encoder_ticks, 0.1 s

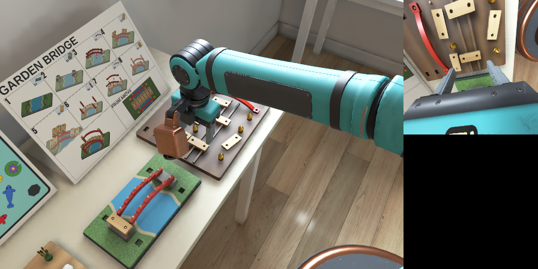R joints 19 3 104 1 73 -97, 643 -203 87, 1 1 -100, -97 23 0, 72. Camera 427 311 786, 22 -58 -79, -94 -35 -1
2269,2081,3233,2055,2873,950,72

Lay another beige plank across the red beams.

2279,2088,3251,2057,2849,939,72
